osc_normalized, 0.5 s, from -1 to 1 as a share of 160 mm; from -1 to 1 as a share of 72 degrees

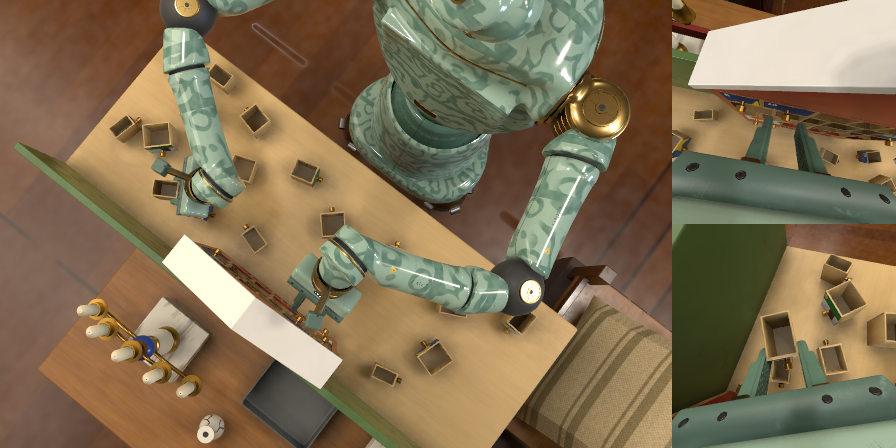R 621 -286 130, 29 -48 -83, -85 -52 0, 35. L 642 69 263, 56 -1 -83, -1 -100 1, 30. Base. Camera 569 84 1335, -8 -6 -100, -62 79 0

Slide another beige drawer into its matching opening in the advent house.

[-0.110, 0.356, -0.006, -0.002, -0.002, 0.341, 0.55, -0.282, 0.074, -0.326, 0.010, 0.002, -0.506, -0.17, 0.000, 0.000, 0.000]
